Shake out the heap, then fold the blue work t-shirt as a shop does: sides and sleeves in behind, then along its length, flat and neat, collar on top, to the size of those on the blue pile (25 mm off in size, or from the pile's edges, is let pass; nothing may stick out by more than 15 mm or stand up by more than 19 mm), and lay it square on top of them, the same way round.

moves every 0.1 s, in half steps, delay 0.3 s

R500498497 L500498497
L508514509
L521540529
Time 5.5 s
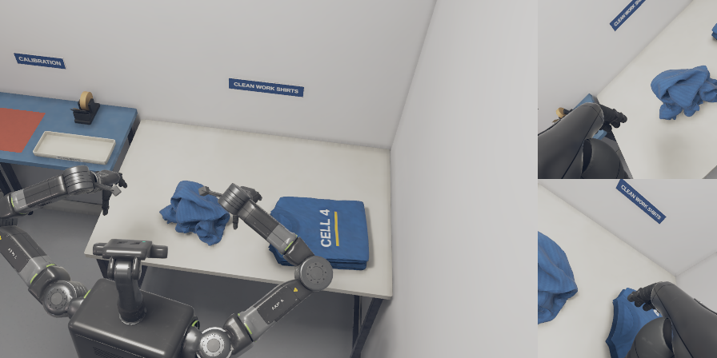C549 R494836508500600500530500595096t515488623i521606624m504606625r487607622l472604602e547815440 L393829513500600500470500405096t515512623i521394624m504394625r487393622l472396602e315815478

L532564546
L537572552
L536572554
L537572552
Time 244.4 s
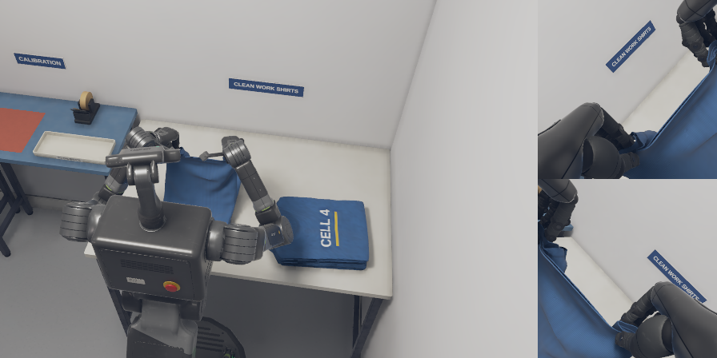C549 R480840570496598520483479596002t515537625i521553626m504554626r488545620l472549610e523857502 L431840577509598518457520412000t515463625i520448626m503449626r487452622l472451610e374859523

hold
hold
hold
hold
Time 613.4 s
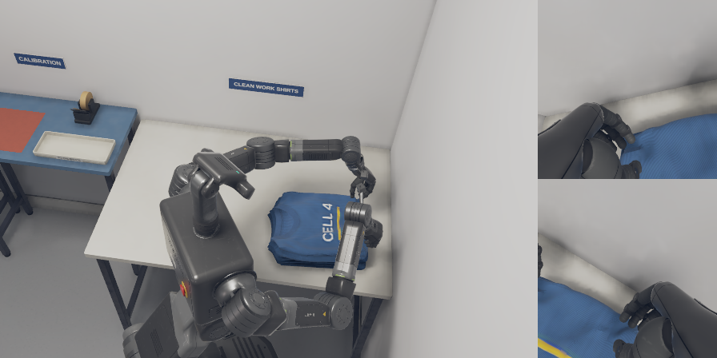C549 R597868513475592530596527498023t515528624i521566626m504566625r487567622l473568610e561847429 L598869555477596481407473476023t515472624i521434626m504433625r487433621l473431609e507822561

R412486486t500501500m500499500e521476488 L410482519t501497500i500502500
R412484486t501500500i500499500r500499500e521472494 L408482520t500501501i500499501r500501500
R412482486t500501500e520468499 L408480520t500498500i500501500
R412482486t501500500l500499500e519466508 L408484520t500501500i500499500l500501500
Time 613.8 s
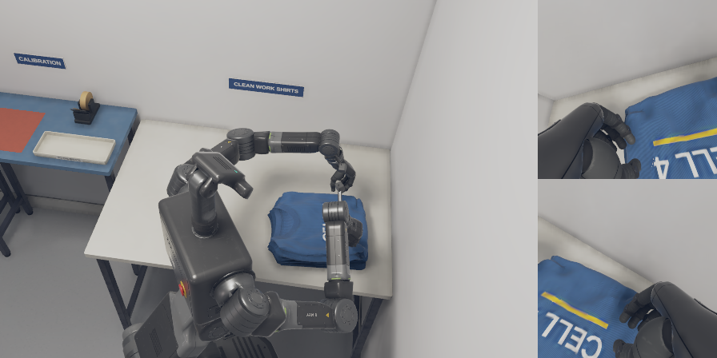C549 R580865511475592530596526498022t515528624i521565626m504565625r487566622l473568610e565845424 L580866560477596482407473476020t515470624i521436625m504434625r487434621l473432609e491824572

R412484486t500501500e519462513 L407484519m500501500
R417486487e515462519 L414484518
R446488490e510472515 L442486511
R474494493
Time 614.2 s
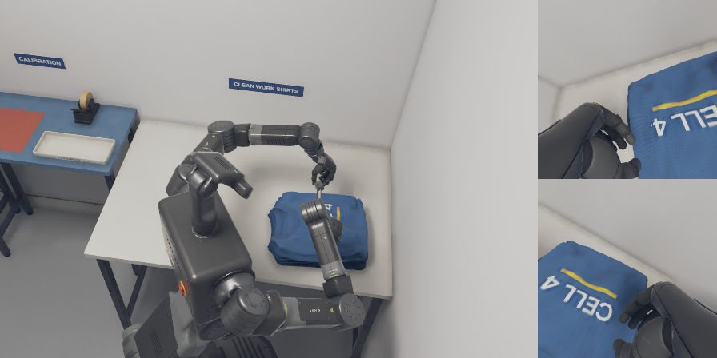C549 R563863509475592530596526498021t515528624i521564626m504565625r487565622l473567610e569840423 L563863564477596482407473476019t515470624i521436626m504435625r487435621l473432609e474823579

hold
hold
L500498497
hold
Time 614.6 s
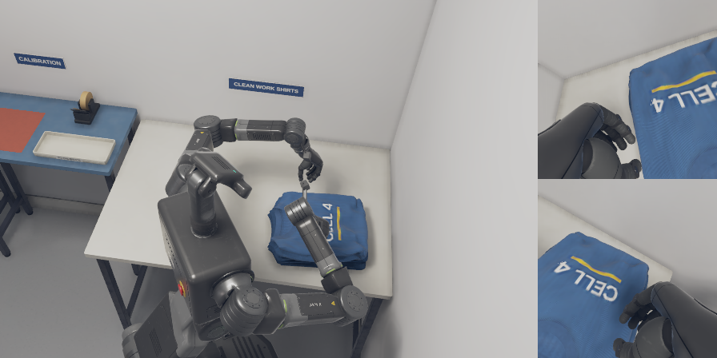C549 R551861508475592530596526498020t515529624i521564625m504565625r487565622l473567610e571834426 L550861567477596482407473476020t515471624i521435626m504436625r487435621l473433609e463821582

hold
R497498500
L499498498
hold
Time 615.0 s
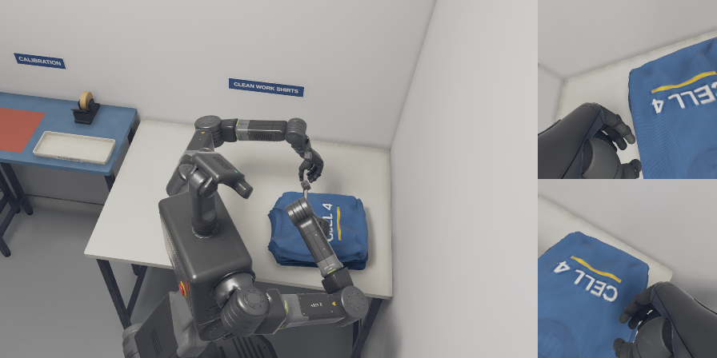C549 R552861508475592529596527498020t515529624i521564625m504565625r487565622l473567610e571835426 L551861567476595482407472476020t515471624i521435626m504436625r487435621l473433609e463821582

hold
hold
R492498471e515482480 L489496524
R485498443501498502500e527466457 L479498550499500498500
R482496424e536452443 L473498568
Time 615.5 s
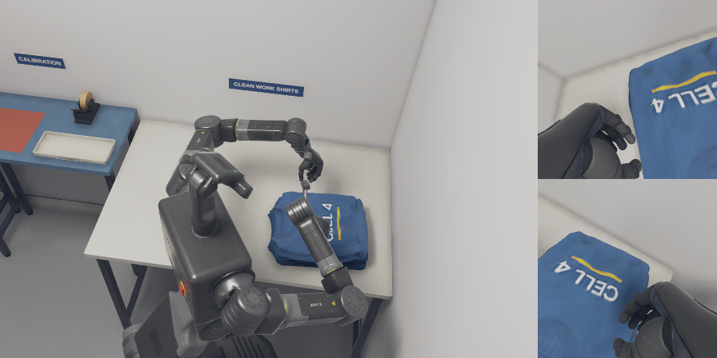C549 R551861508475592529596527498020t515529624i521564625m504565625r487565622l473567610e570835426 L551861567476595482407472476020t515471624i521435626m504436625r487435621l473433609e463821582

R482498427e531452446 L475498564
R488498450e519466466 L484496544
R494498477
L498498501
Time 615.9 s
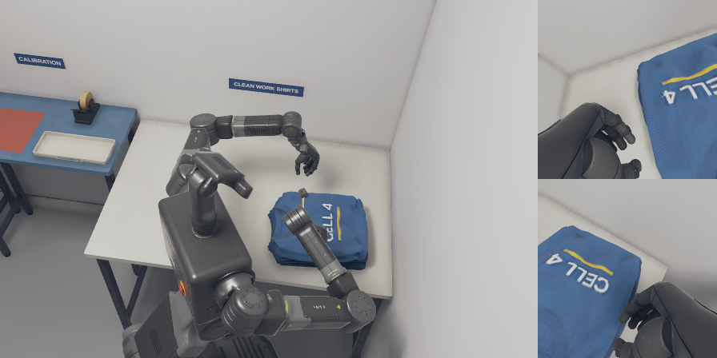C549 R549861500474592530596527499020t515529624i521564625m504565625r487565622l473567610e575830419 L548861575477595481407473476020t515471624i521435626m504436625r487435621l473433609e459819583

R499498498498500501500
hold
hold
hold
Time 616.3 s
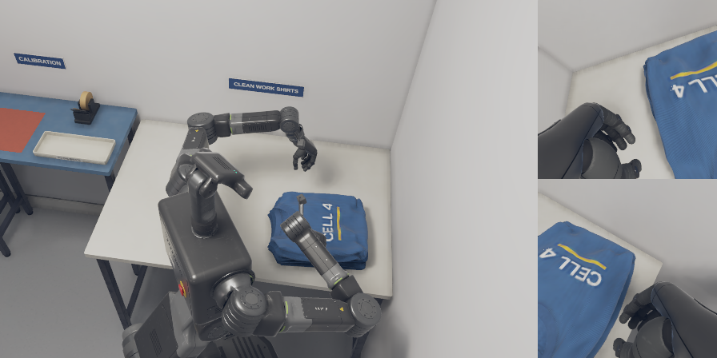C549 R548861494474592530596527499020t515529624i521564625m504565625r487565622l473567610e577825415 L546861581477595481407473476020t515471624i521435626m504436625r487435621l473433609e457819583

R500498497
L502496496
hold
R500498497
hold
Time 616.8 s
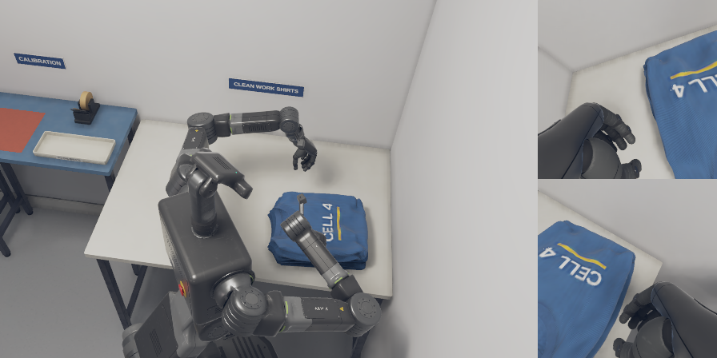C549 R548861494474592529596528499020t515529624i521564625m504565625r487565622l473567610e577825415 L546861581477595481407473476020t515471624i521435626m504436625r487435621l473433609e457819583

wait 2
R502504493502488493500t500502500i500498500r500499500l500499500
R504508489507476487500t500506499i500496499m501498500r500498500l500498500
R504510486509470482500t500501500i500499500m501500500
R504510486509470482500t500505499i500497499m500498499r500498500l500498500
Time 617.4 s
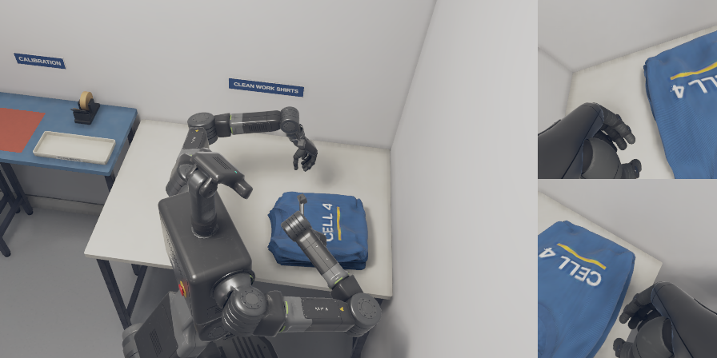C549 R548861494474592529596528499020t515529624i521564625m504565625r487565622l473567610e577825415 L546861581477595481407473476020t515471624i521435626m504436625r487435621l473433609e457819583

R503510487508470481500t500499500i500500501m500498500
R506510488508468481500t500502500i500499500m500499500r500498500l500499500
R504510489508468481500t500499501m500499501e504490461
R506510488508470481500t500501500i500498499r500498500l500498500
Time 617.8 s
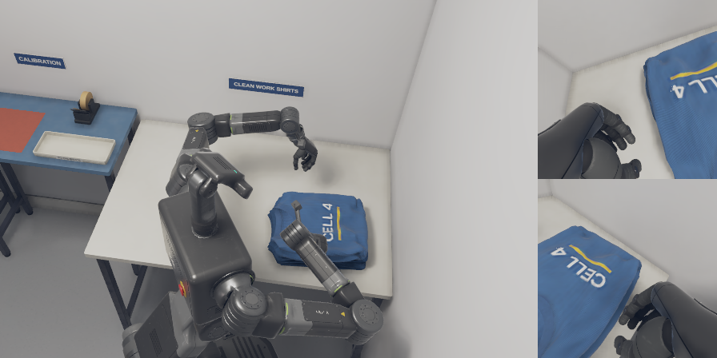C549 R549863493478593529597518516015t515533624i521562625m504564625r487563622l473565610e578825409 L546861581477595481407473476020t515471624i521435626m504436625r487435621l473433609e457819583

R504510486508470481500t501507498i500495499m500498499
R506510488509470482500t500501500i500501500m500499500r500498500l500498500
R506510488509468482500t500504499i500499500m500498499
R506510488509468482500t499497502i500500501m500499501r500498500l500499500
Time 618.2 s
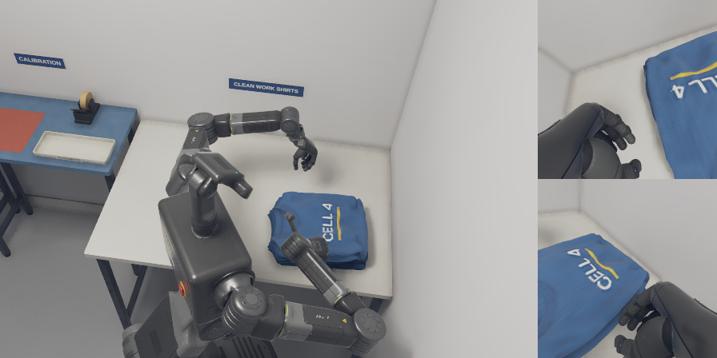C549 R550865491484594530593505537013t515533624i521560625m504562626r487561622l473563610e579824401 L546861581477595481407473476020t515471624i521435626m504436625r487435621l473433609e457819583

R504510486508470481500t500501500i500499500m500499500r500499500
R504510486508470481500t501508497i500496498m500497499r500499500l500498500
R503510487508470481500t500501500i500499500m500499500r500499500e495490455
R506510488509470482500t500505499i500497500m500498500r500498500l500498500e495486455
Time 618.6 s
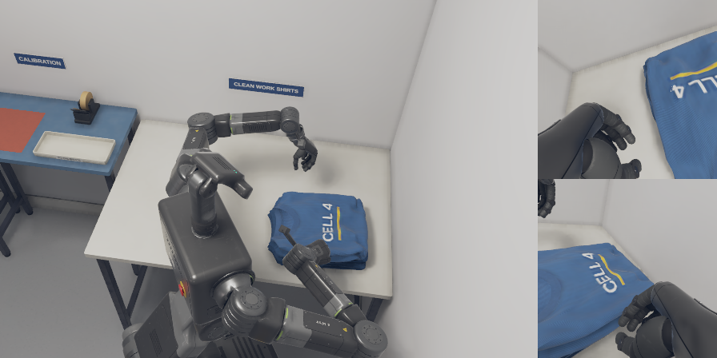C549 R552867489489594532583492555008t515537623i521559625m504560625r487559622l473561610e578823392 L546861581477595481407473476020t515471624i521435626m504436625r487435621l473433609e457819583

R506510488507468484500t499495502i500502501e492488455
R507512487507468484500t500499500i499500500r500496500l500496500e489494455
R506510485508470481500t501508497i499496498m500497499r500496500l500496500e489492458
R506512485508470481500t500502501i500497501m500496501r500495500l500495500
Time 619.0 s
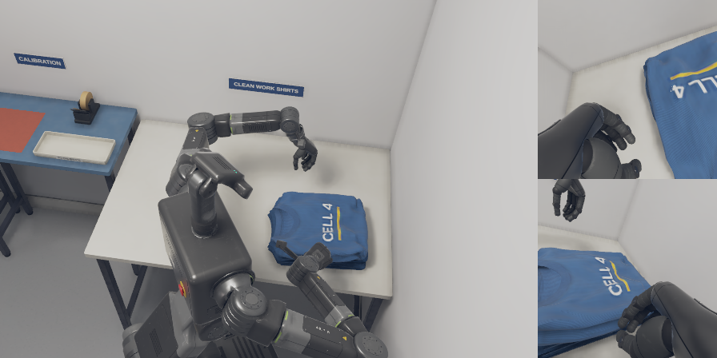C549 R553869487493594534571480568003t516540623i521556625m504559625r487558622l472560610e577822384 L546861581477595481407473476020t515471624i521435626m504436625r487435621l473433609e457818583

R506510488509470482500m500496501
R507514489509470482500t499499502i501497501m500496501
R502526496509470482500t500502499i500497499m500498499
R500542503507470484500t501512496i499492497m500496498
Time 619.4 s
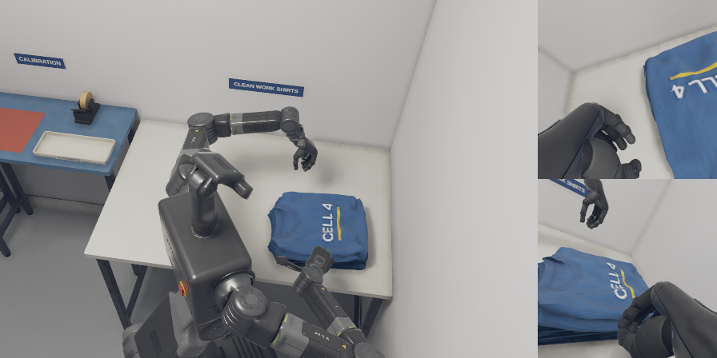C549 R554872485498593538550468581000t516543623i520555625m504555625r487553622l472555610e575820376 L546861581477595481407473476020t515471624i521435626m504436625r487435621l473433609e457818583

R498552507507472484500t502522491i499487495m500494497
R499554508507472484500t503523490i499486495m500493497
R499552508507472484500t502513495i499491497m500497499
R498548507507474484500t501502499i499495498m500499500
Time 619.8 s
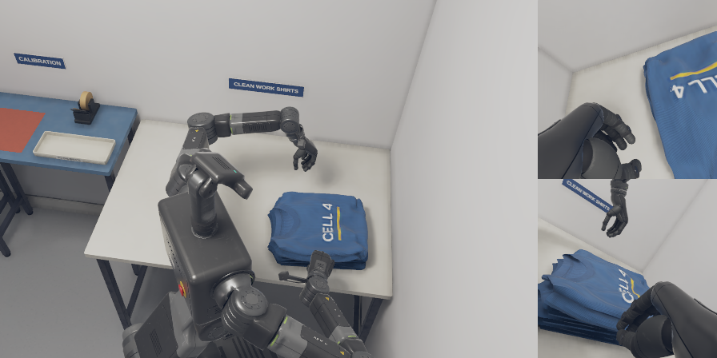C549 R555877485500591542529459587000t515542624i521552625m504552625r487551622l472553610e573822371 L546861581477595481407473476020t515471624i521435626m504436625r487435621l473433609e457818583

R497532503504482489500t501500500i500497499m501500500
R497514500t501500499i500497499
Rt500502499
Rm500499500
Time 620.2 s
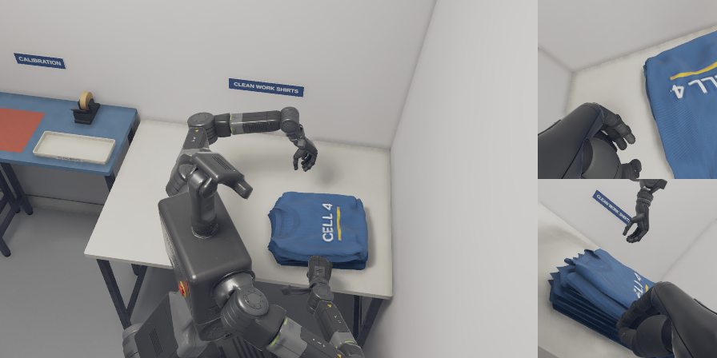C549 R555887487502589546508454588000t514545623i521553626m504550625r487551622l472553610e570828372 L546861581477595481407473476020t515471624i521435626m504436625r487435621l473433609e457818583

hold
R501498504
R500498513
R500500523
R500500526
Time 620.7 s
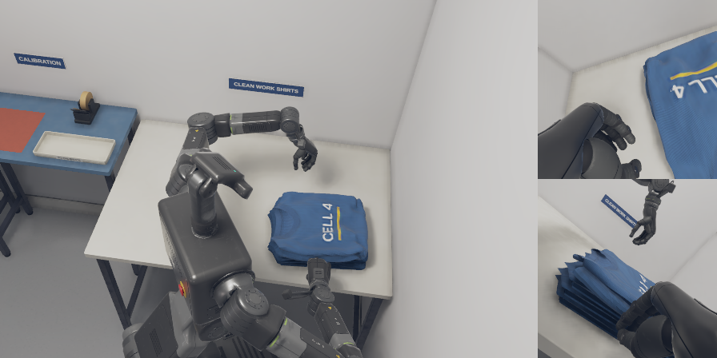C549 R555889487502588547504453588000t515542623i522552626m504550625r487551622l472553610e570830372 L546861581477595481407473476020t515471624i521435626m504436625r487435621l473433609e457818583

R500498523
R501498517
R499498514
R499498511r500496500l500498500
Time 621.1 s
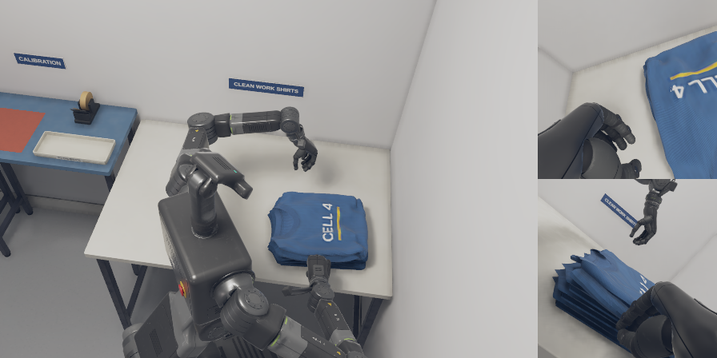C549 R555889491502588547504453588000t515542623i522552626m504550625r487551622l472553610e571830376 L546861581477595481407473476020t515471624i521435626m504436625r487435621l473433609e457818583

R499498511t502514495i499491497m500497498l500496500
R499498511t503525489i498485493m500494496e507498515
R499498511t504529486i498483492m501493496e505498516
R499498511e505498516
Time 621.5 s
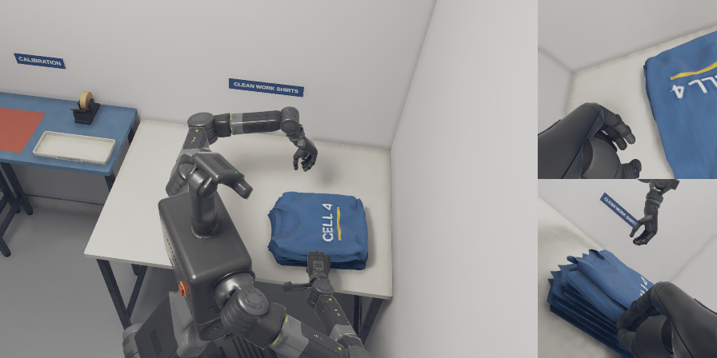C549 R555889494502588547504453588000t515542623i522552626m504550625r487550622l472553610e572831379 L546861581477595481407473476020t515471624i521435626m504436625r487435621l473433609e457818583

R499498511t505525487i499482492
R499498511
R499498511
R499498511
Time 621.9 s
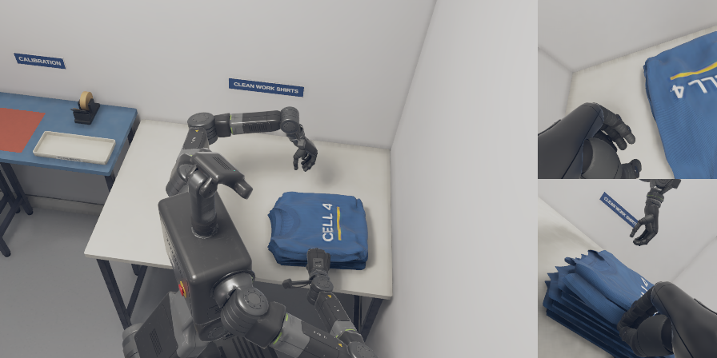C549 R555889497502588547504453588000t514547622i520553626m505550625r487547622l472549610e573831382 L546861581477595481407473476020t515471624i521435626m504436625r487435621l473433609e457818583

R499500508
R499500506
R501500502
hold
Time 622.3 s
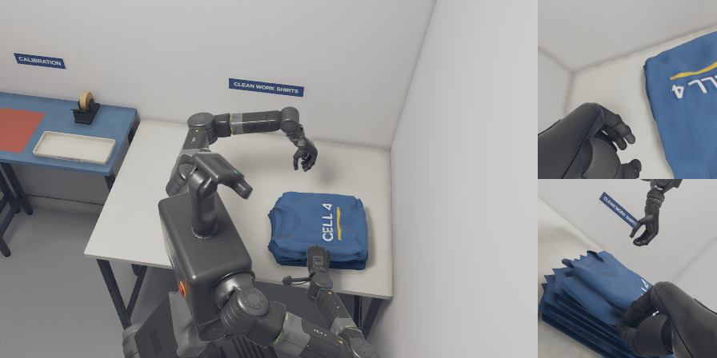C549 R555889499502588547504453588000t514548622i522551626m505550625r487547622l472549610e574831384 L546861581477595481407473476020t515471624i521435626m504436625r487435621l473433609e457818583

hold
L500498497
hold
hold
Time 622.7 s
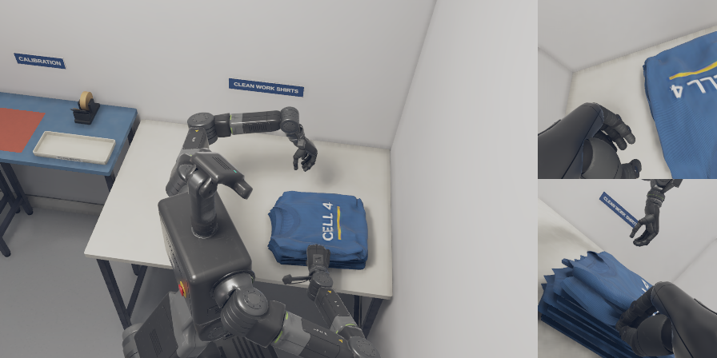C549 R555889500502588547504453588000t514548622i522552626m505550625r487547622l472549610e574831385 L546861581477595481407473476020t515471624i521435626m504436625r487435621l473433609e457818583

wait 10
R499500493
R500500487
R500500484
R500498484
R499498483
R498498481
R498496478
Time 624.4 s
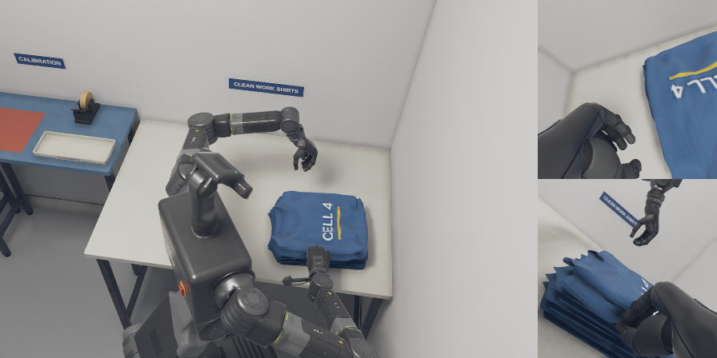C549 R555889499502588547504453588000t514548622i522552626m505550625r487547622l472549610e574831384 L546861581477595481407473476020t515471624i521435626m504436625r487435621l473433609e457819583

R499496473
R499494470
R499496470
R498496481
